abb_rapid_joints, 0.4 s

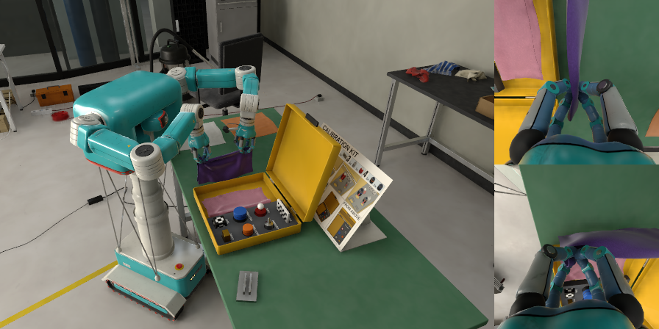R joints 87 28 -64 113 85 -94 97, 355 -8 135, 8 9 -99, 100 5 8, 2, tips 0 -9 120, 4 0 118, 0 7 120, -11 0 121. L joints 88 45 -72 92 -80 88 -111, 472 123 136, -8 -9 -99, -99 -6 8, 4, tips 0 10 121, 8 0 120, 0 -8 121, -8 0 120. Torso joints 384. Base. Camera 1100 -1032 952, -39 73 -56, 89 46 -1
T_ROB_R: MoveAbsJ [86.5,28.5,-64.3,112.6,85.2,-93.8,97.0], vmax, fine, tool0;
T_ROB_R: g_MoveTo 2.3;
T_ROB_R: Set_thumb [0.0,-8.6,120.5];
T_ROB_R: Set_index [3.6,0.0,117.6];
T_ROB_R: Set_middle [0.0,7.1,119.9];
T_ROB_R: Set_ring [-11.0,0.0,120.7];
T_ROB_L: MoveAbsJ [88.4,44.9,-71.5,92.3,-79.7,88.2,-111.2], vmax, fine, tool0;
T_ROB_L: g_MoveTo 4.5;
T_ROB_L: Set_thumb [0.0,9.6,120.8];
T_ROB_L: Set_index [7.5,0.0,120.1];
T_ROB_L: Set_middle [0.0,-8.2,120.6];
T_ROB_L: Set_ring [-8.2,0.0,120.3];
Set_torso [383.8];
Set_base [0.0,0.0,0.0];

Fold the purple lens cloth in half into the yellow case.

T_ROB_R: MoveAbsJ [84.0,32.2,-65.3,112.3,83.4,-92.8,92.3], vmax, fine, tool0;
T_ROB_R: g_MoveTo 0.0;
T_ROB_R: Set_thumb [0.0,2.2,114.2];
T_ROB_R: Set_index [-8.1,0.0,109.6];
T_ROB_R: Set_middle [0.0,-9.8,108.9];
T_ROB_R: Set_ring [8.8,0.0,108.6];
T_ROB_L: MoveAbsJ [88.4,39.5,-72.5,85.5,-81.7,86.8,-113.0], vmax, fine, tool0;
T_ROB_L: g_MoveTo 0.0;
T_ROB_L: Set_thumb [0.0,-1.4,114.3];
T_ROB_L: Set_index [-10.0,0.0,108.1];
T_ROB_L: Set_middle [0.0,10.4,108.2];
T_ROB_L: Set_ring [10.3,0.0,108.1];
Set_base [-0.1,0.0,0.0];
